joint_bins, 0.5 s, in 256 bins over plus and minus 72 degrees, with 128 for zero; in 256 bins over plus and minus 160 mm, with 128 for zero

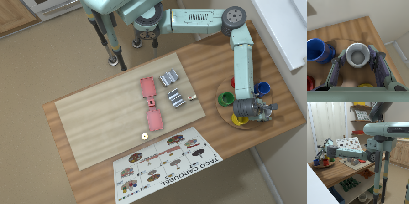R joints -52 101 87 93 119 96 -94, 855 176 88, 37 54 -75, 83 -56 1, 56. Torso joints 619. Base. Camera 646 -304 1120, -13 11 -99, 62 78 0

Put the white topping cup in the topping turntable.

128 128 128 128 128 128 128 146 128 128 128 128
